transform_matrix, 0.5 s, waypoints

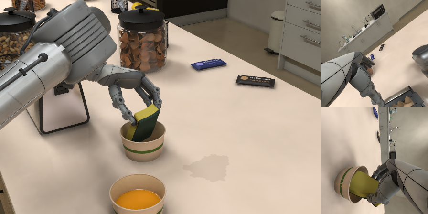R 646 28 106, 16 -71 -69, 98 22 0, 46, tips 13 16 135, 25 78 136, 7 78 136, -12 74 132. L 570 309 357, 0 0 -100, -100 0 0, 104, tips 9 10 133, 25 -112 135, 7 -113 135, -11 -113 131. Camera 259 -770 614, 42 77 -48, 87 -49 -2
right matrix: -0.153 0.975 0.158 0.646 0.673 0.220 -0.706 0.028 -0.723 -0.001 -0.690 0.106; gripper: 0.046; thumb: 0.013 0.016 0.135; index: 0.025 0.078 0.136; middle: 0.007 0.078 0.136; ring: -0.012 0.074 0.132
left matrix: 0.000 -1.000 -0.003 0.570 -1.000 0.000 0.000 0.309 0.000 0.003 -1.000 0.357; gripper: 0.104; thumb: 0.009 0.010 0.133; index: 0.025 -0.112 0.135; middle: 0.007 -0.113 0.135; ring: -0.011 -0.113 0.131

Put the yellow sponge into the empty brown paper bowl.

right matrix: -0.153 0.975 0.160 0.645 0.674 0.221 -0.705 0.027 -0.723 0.000 -0.691 0.083; gripper: 0.030; thumb: 0.014 0.023 0.134; index: 0.025 0.076 0.136; middle: 0.007 0.076 0.135; ring: -0.012 0.071 0.132
left matrix: 0.000 -1.000 -0.001 0.570 -1.000 0.000 0.000 0.309 0.000 0.001 -1.000 0.358
